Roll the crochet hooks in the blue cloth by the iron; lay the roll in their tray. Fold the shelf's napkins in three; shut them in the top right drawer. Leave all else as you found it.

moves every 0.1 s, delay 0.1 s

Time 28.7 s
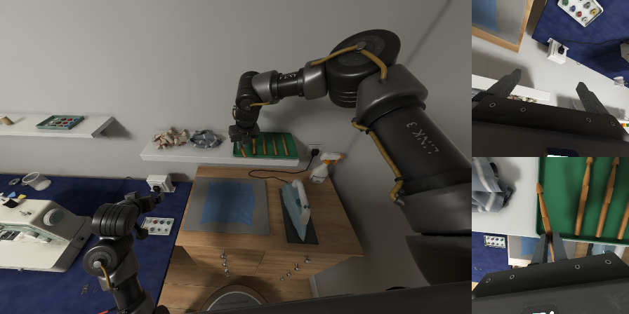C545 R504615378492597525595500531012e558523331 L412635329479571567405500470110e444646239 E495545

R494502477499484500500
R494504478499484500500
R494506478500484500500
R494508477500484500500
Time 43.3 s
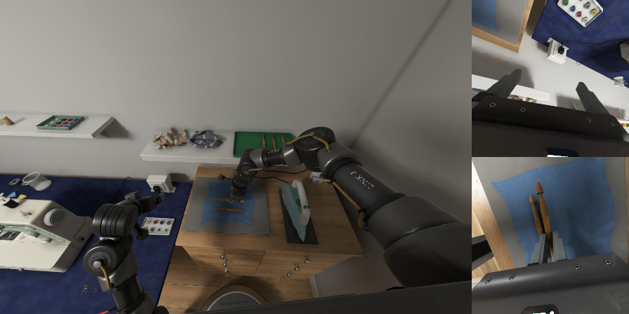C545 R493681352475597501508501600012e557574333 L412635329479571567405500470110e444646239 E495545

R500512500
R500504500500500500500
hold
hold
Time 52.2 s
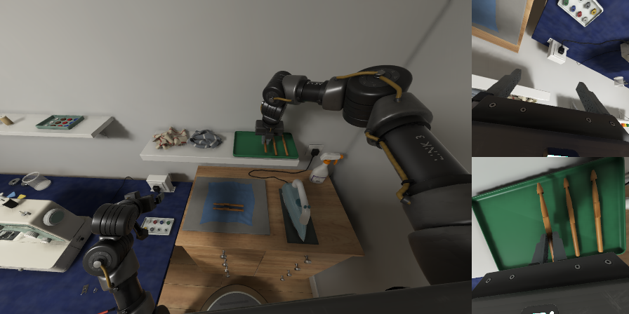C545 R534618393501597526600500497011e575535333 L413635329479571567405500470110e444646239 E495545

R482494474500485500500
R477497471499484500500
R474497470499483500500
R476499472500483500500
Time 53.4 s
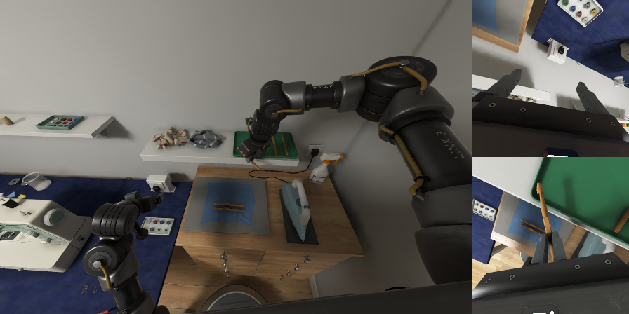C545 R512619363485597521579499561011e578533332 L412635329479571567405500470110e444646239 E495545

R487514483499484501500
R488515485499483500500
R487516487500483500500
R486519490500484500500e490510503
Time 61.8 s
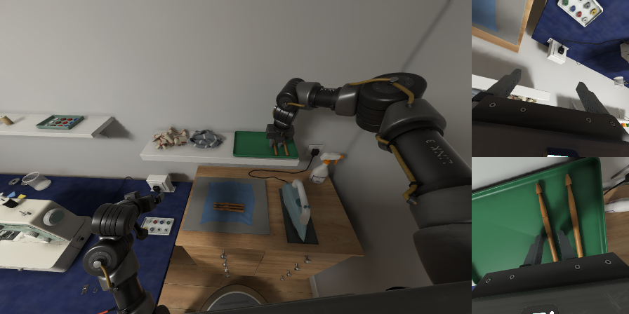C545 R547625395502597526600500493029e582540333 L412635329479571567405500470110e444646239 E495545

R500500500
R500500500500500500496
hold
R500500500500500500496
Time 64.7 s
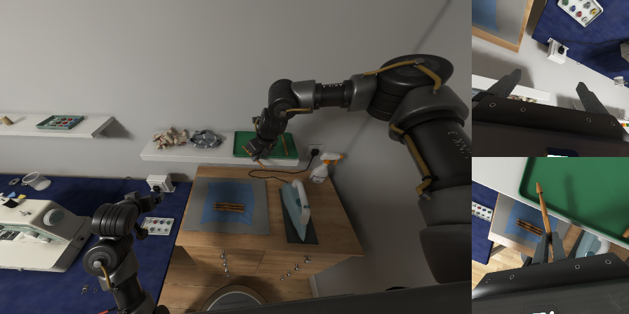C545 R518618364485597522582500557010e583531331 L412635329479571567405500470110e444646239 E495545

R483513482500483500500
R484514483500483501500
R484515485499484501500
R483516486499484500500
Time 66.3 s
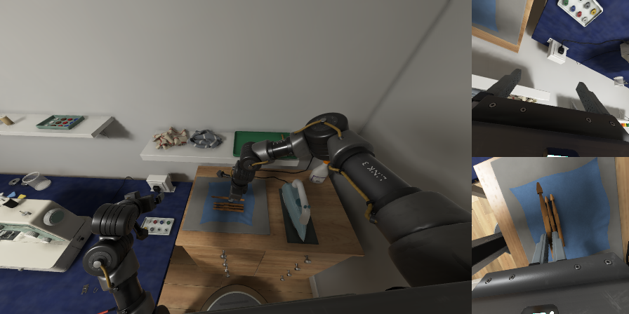C545 R493671347475597502510500600010e560568334 L412635329479571567405500470110e444646239 E495545

R499533499500497500500
R500524499
R500513499501499501500
hold
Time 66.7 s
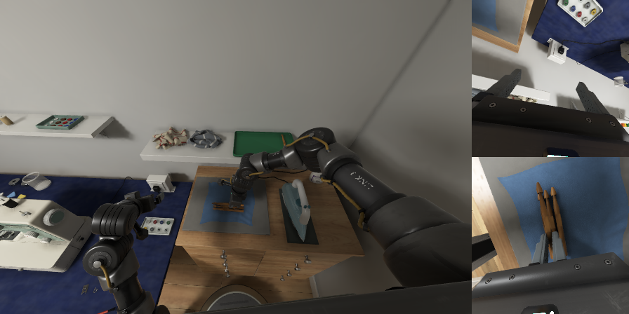C545 R493681347475597501507501600010e558575333 L413635329479571567405500470110e445646239 E495545

hold
hold
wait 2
R500506500
R500512500
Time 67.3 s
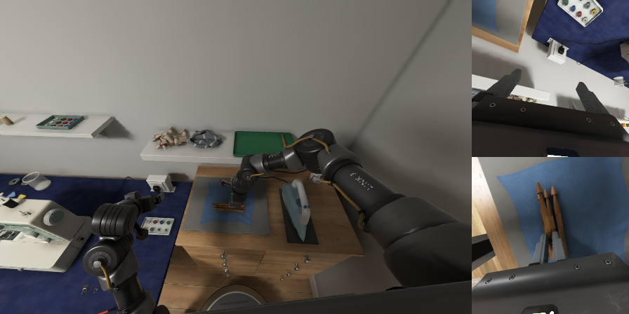C545 R493682347474597502507500600010e558575332 L412635329479571567405500470110e444646239 E495545

R500515500
R500514500
R500509500
hold
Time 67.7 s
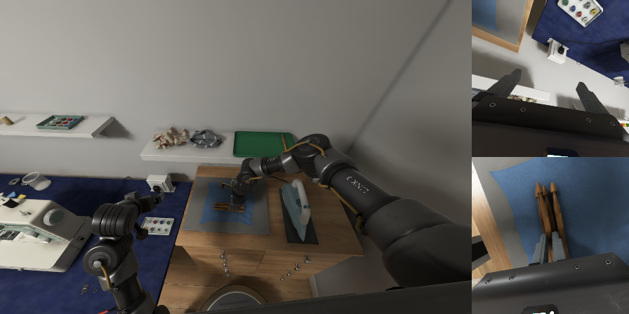C545 R493687347474597502507500600010e556580331 L412635329479571567405500470110e444646239 E495545

hold
hold
R501499500500500500507
hold
R500500500
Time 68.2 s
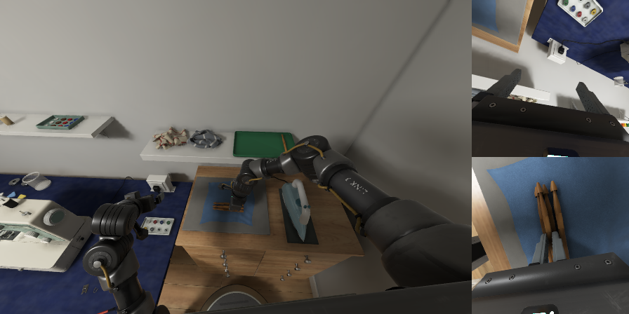C545 R493688347474597502507500600010e556580331 L412635329479571567405500470110e444646239 E495545

hold
hold
hold
R500488500
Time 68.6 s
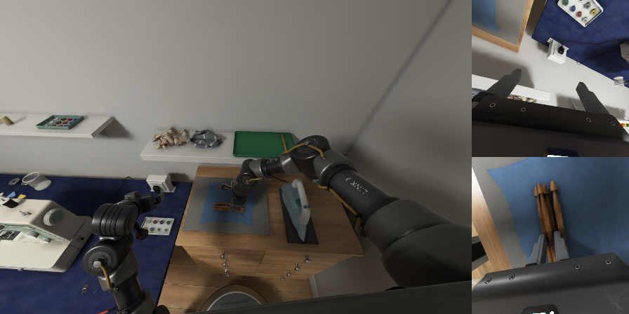C545 R493688347474597502507500600017e556580331 L412635329479571567405500470110e444646239 E495545

R500477500
R500471500
R500473500
R500483500
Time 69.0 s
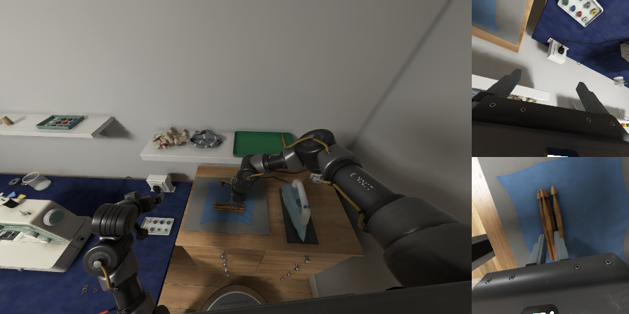C545 R493679347474596502507500600017e559573333 L412635329479571567405500470110e444646239 E495545

hold
hold
hold
hold
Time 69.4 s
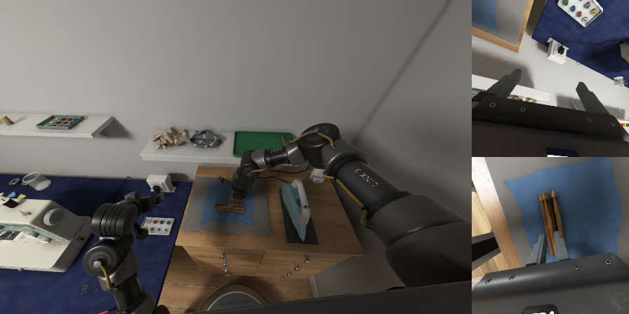C545 R493676347474597502507500600017e559572333 L412635329479571567405500470110e444646239 E495545

R500489500500502500504
R501477500500504500511
R502466501500506500500
R503462500500507500514
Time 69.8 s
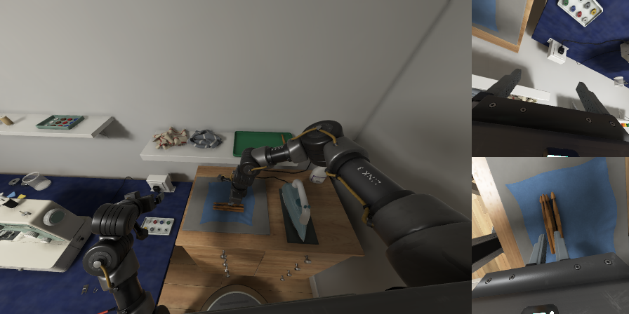C545 R493671347474596503510500600019e561569334 L412635329479571567405500470110e444646239 E495545

R504459501500508500500
R506459501499510500500
R511460502499513499500e513469501
R516461504500515499500
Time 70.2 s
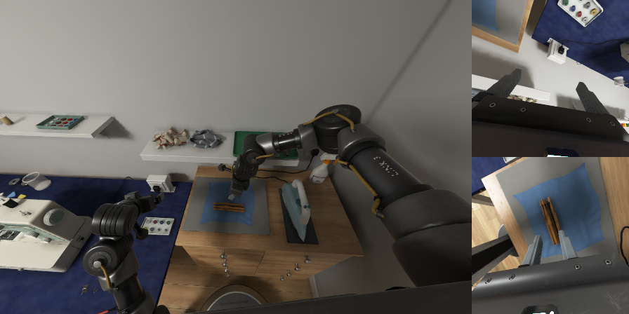C545 R495655347474596506522500598033e566558335 L412635329479571567405500470110e444646239 E495545

R522462506500516500500
R528462507500516500500
R532465508500516500500
R533467509500517500500
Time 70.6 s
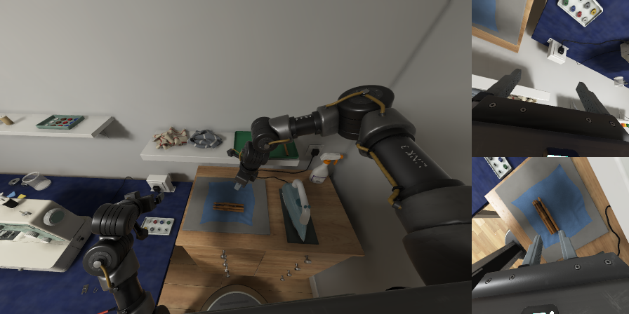C545 R504638350477597511543500590033e575545335 L413635329479571567405500470110e445646239 E495545

R533471510499517500500
R530475511499516500500
R528480513500516499500
R526483514500517499500
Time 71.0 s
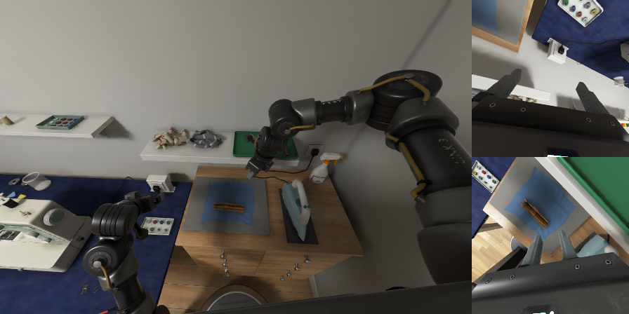C545 R518625354480596517566500575033e589536331 L412635329479571567405500470110e444646239 E495545

R525484516500517500500e514487493
R525485518500517500500
R525486521500517500500
R524487523500516500500
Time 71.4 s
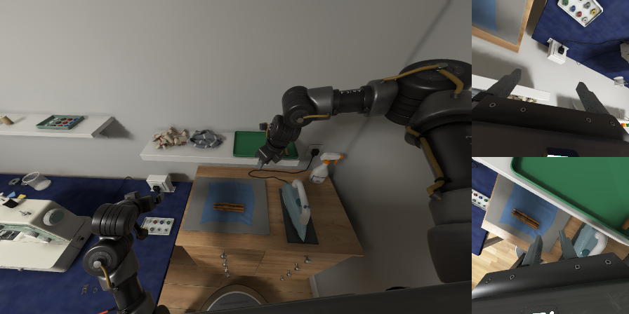C545 R529618361485597521582500557033e595532328 L412635329479571567405500470110e444646239 E495545

R524489524500516499500
R524491525500516499500
R525494525500517500500
R525497526500517500500
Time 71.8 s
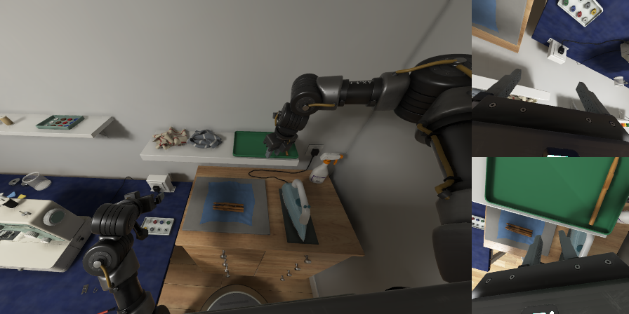C545 R540614372491597524593500536033e597530326 L412635329479571567405500470110e444646239 E495545

R528500528500517500500
R530502531500516500500
R531506534500516500500
R528509533501516499500
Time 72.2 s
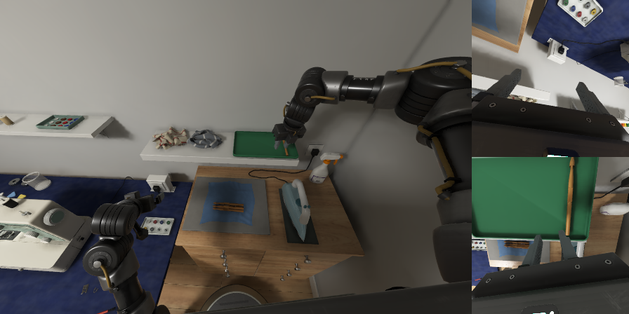C545 R551614384496597525599501512033e597533327 L412635329479571567405500470110e444646239 E495545

R520513526501514499500
R510517518501510499500
R503521511501506500500
R501522505
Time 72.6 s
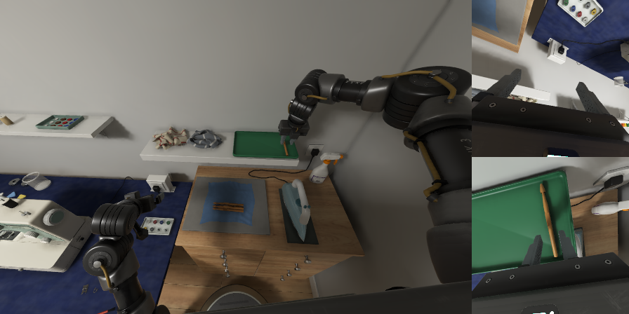C545 R559620394501597526600500494033e593538330 L412635329479571567405500470110e444646239 E495545

R501515502500500500500
hold
hold
hold
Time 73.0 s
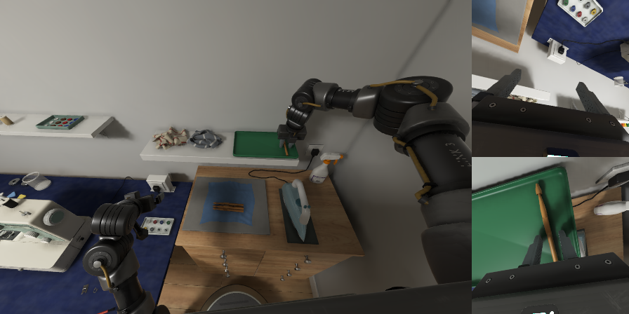C545 R559625395501597526600500493033e592541330 L412635329479571567405500470110e444646239 E495545

hold
hold
R500500500500500500496
hold
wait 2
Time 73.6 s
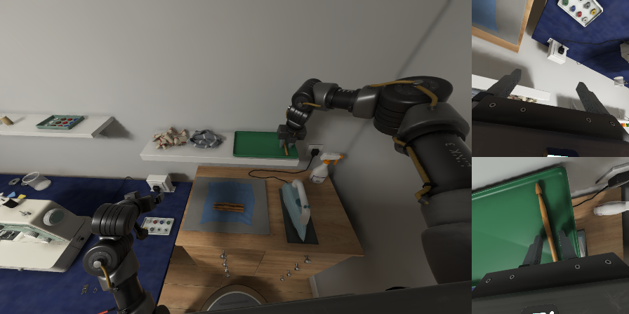C545 R559625395502597526600500494029e592541330 L412635329479571567405500470110e444646239 E495545

R500500499500500500496
hold
R500500500500500500496
hold
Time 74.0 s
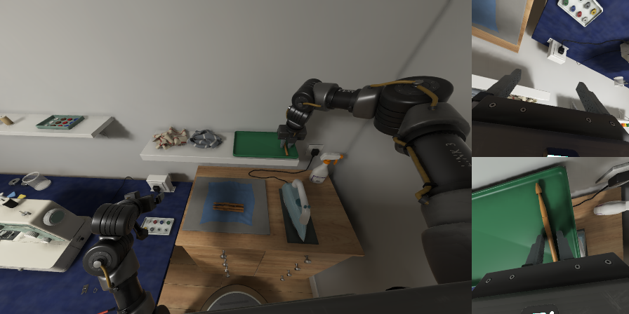C545 R559625395502597526600500494021e593541330 L412635329479571567405500470110e444646239 E495545

R500500500500500500496
hold
R500500500500500500496
hold
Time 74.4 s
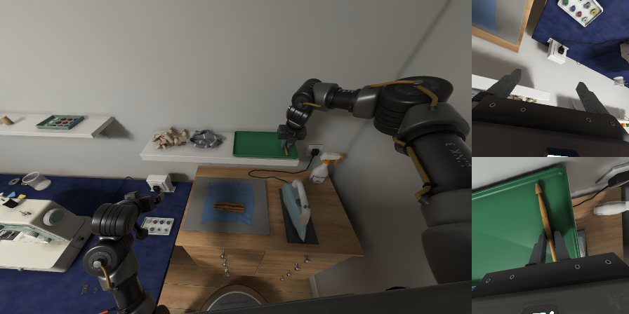C545 R559625395502597526600500494013e593541330 L412635329479571567405500470110e444646239 E495545

R500500500500500500497
hold
R500500500500500500497
hold
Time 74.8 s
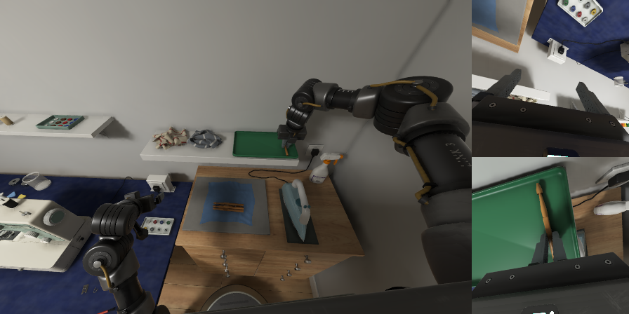C545 R559625395502597526600500494010e593541330 L412635329479571567405500470110e444646239 E495545

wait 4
R499488497e501489498
R499477494
R497474489500497500500
R493481484500493500500
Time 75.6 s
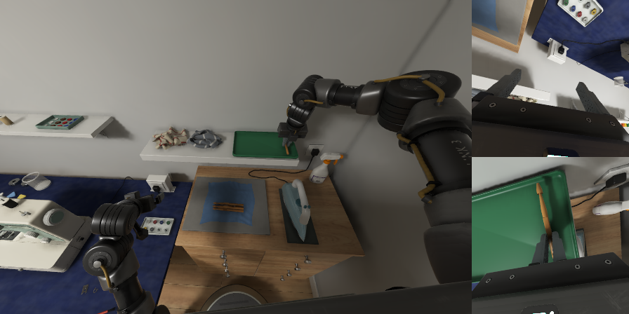C545 R559620393502597526600500494010e594535328 L412635329479571567405500470110e444646239 E495545

R482488479500489500500
R470493475500486500500
R460497472500484500500
R457498472500483500500
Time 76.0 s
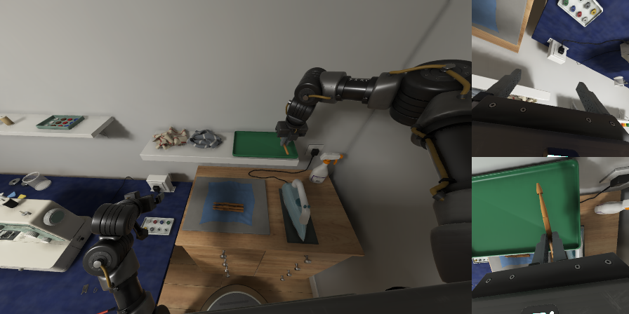C545 R552615385498597526600500508010e596532328 L412635329479571567405500470110e444646239 E495545

R460499473499483500500
R466500475499484500500
R472502477500484500500e491496502
R474504477500483501500
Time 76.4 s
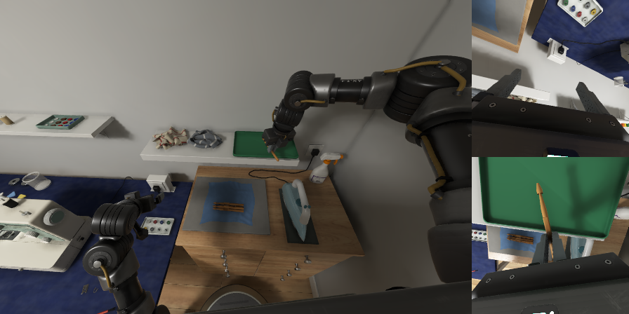C545 R534615373492597524594500534010e591531329 L413635329479571567405500470110e445646239 E495545

R476506478500483501500
R477508477499484500500
R478509478499484500500
R477511479500484500500
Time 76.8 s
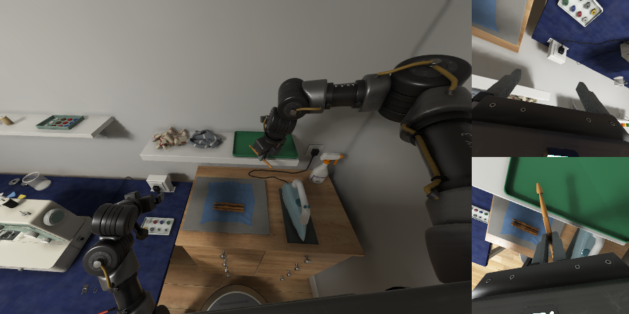C545 R524618364486597521583500556010e588532330 L412635329479571567405500470110e444646239 E495545

R479513482500484500500
R479513484500484501500
R480514487500484501500
R480516489500483500500
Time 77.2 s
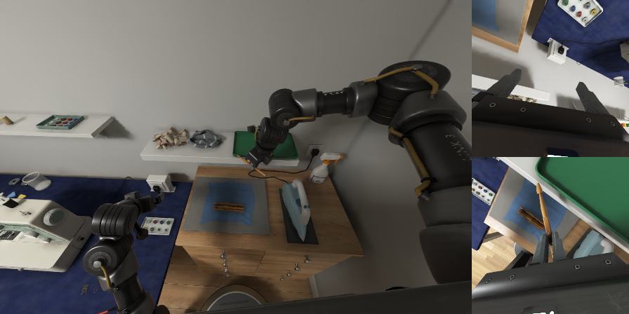C545 R516622357481597518570500572010e585534331 L412635329479571567405500470110e444646239 E495545

R479518492500483500500
R478521494500484500500
R477528496500485500500e479517506
R477535497500485500500e476520505
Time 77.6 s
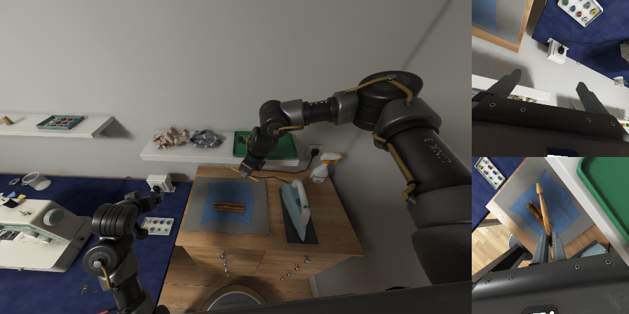C545 R507630353478597513550500586010e578540334 L412635329479571567405500470110e444646239 E495545

R477540498500484500500
R479544497500484500500
R483544498500484501500
R487545497500485501500
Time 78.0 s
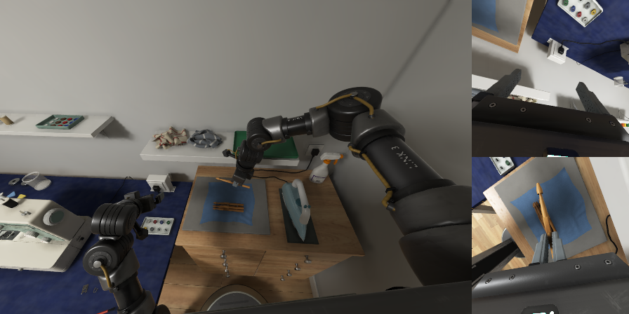C545 R498646352476597508530500596010e568550335 L412635329479571567405500470110e445646239 E495545

R492544498500488500500
R496542498500492500500
R497541498500494500500
R499539498501496500500
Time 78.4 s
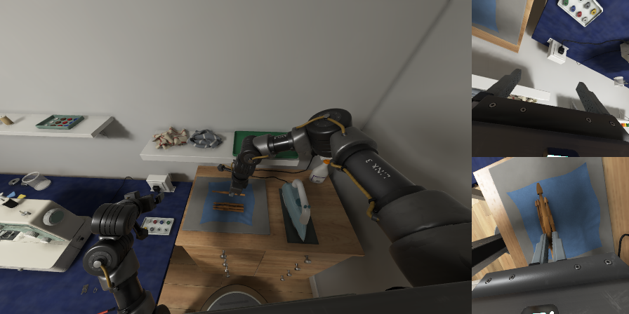C545 R494667351475597502511501599010e560566334 L412635329479571567405500470110e445646240 E495545

R499533498501497500500
R500525499500498500500
R499513499
R500504500
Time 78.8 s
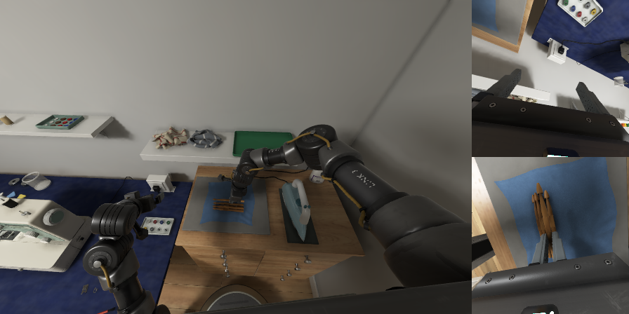C545 R493679351475597501507501600010e557574333 L412635329479571567405500470110e445646239 E495545

hold
hold
hold
R500506500
R500512500
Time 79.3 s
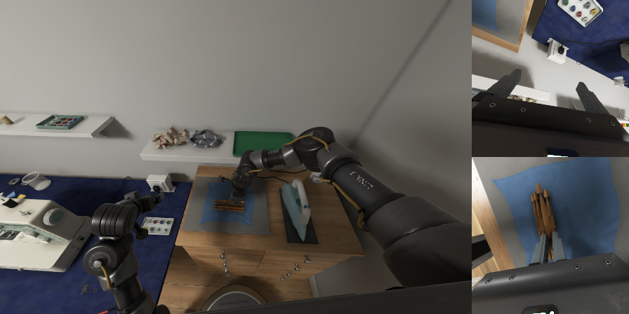C545 R493680351475597501507500600010e557575333 L412635329479571567405500470110e445646239 E495545

R500515499
R500513500
R500508500
R500503500
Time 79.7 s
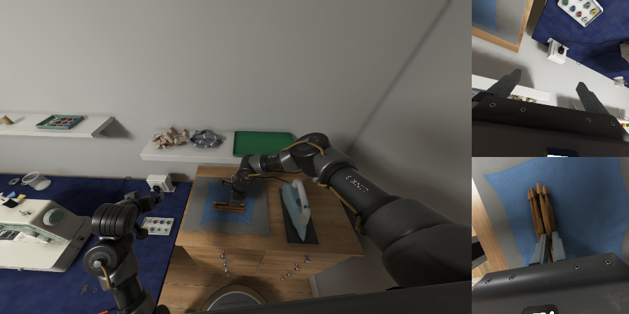C545 R493686351475597501507500600010e555579331 L412635329479571567405500470110e445646239 E495545

hold
hold
hold
R500499500500500500507
hold
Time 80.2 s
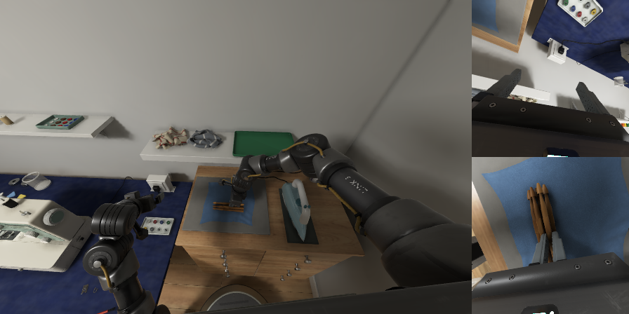C545 R493686351475597501507500600010e555579331 L412635329479571567405500470110e445646239 E495545

hold
R500500500
hold
hold
R500490500
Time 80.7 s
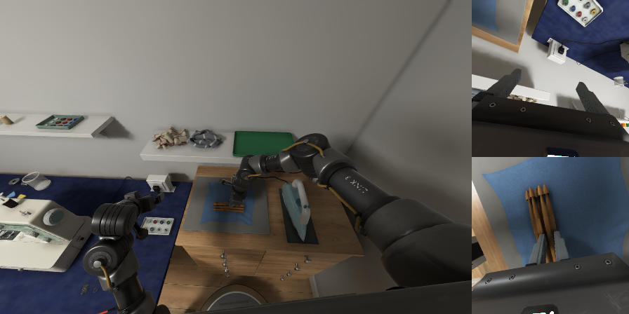C545 R493686351475597501507500600017e555579331 L412635329479571567405500470110e445646239 E495545

R500480500
R500475501
R500478499
R500486500
